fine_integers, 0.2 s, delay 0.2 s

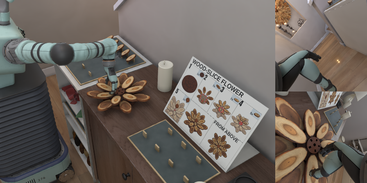R 422 -444 887, -23 25 -94, -7 -97 -24, 53, tips 13 5 105, 16 72 104, 3 71 105. L 177 492 807, 0 -1 -100, -100 0 0, 81, tips 13 10 103, 18 -89 104, 3 -90 105. Base. Camera -70 -1558 1816, 40 68 -62, 86 -51 -1
42218,-44445,88740,-28675,552,3397,5341,1305,534,10453,1624,7155,10447,324,7115,10470,17732,49242,80733,22196,-22222,121,8060,1275,1042,10328,1781,-8906,10425,344,-8955,10524,0,0,0

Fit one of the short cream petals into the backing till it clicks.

43391,-42421,93133,-28806,525,3037,5824,1310,460,10452,1842,7471,10552,369,7500,10520,17868,49035,80894,22202,-22228,66,8060,1270,1030,10332,1781,-8902,10426,342,-8952,10525,0,27,1
